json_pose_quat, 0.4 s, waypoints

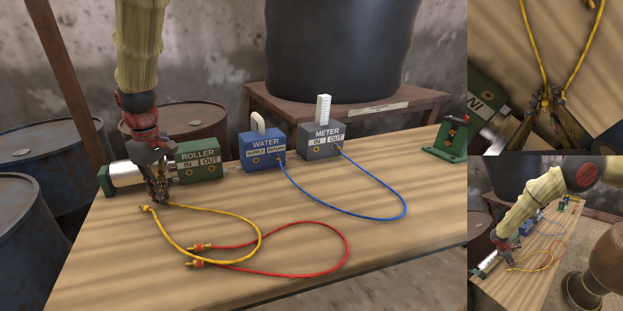R 693 338 871, 1 1 -100, -74 67 0, 11. Base. Camera 133 233 1260, 87 -17 -47, -22 -97 -7
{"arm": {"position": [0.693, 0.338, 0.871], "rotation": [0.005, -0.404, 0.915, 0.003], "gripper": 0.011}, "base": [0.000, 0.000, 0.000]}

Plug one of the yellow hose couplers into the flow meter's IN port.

{"arm": {"position": [0.691, 0.291, 0.926], "rotation": [0.002, -0.371, 0.929, 0.000], "gripper": 0.000}}
